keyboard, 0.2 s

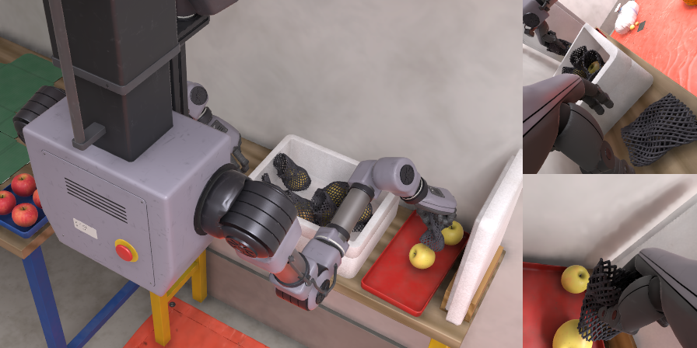R 448 1250 1165, 15 99 -9, 96 -12 26, 2, tips 15 38 124, 21 55 125, 5 55 125, -12 41 57, -27 39 53. L -50 1274 1382, 15 96 22, -82 0 57, 82, tips 15 2 125, 25 -95 125, 5 -96 125, -11 -40 66, -27 -38 59. Base. Camera 1376, 2 69 73, 100 -3 0

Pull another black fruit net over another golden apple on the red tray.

R> a7 r18 s2 x2 thumb 0 -1 0 index 0 1 1 middle 0 1 0 ring 0 0 2 little 0 0 1 L> x1
